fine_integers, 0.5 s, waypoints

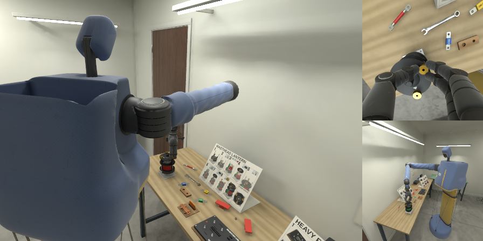R 720 -145 1028, 0 0 -100, -94 -34 0, 13, tips 0 -19 176, 15 16 178, -15 16 177. Base. Camera -627 -501 1780, 92 21 -32, 23 -97 3
71979,-14490,102835,-25714,18022,-53,1272,0,-1909,17636,1517,1593,17750,-1517,1634,17702,0,0,0

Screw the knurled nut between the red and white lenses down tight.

71881,-14653,102896,-14691,27748,-10,0,0,-873,17255,1517,1052,17498,-1517,1275,17592,-2,-2,2
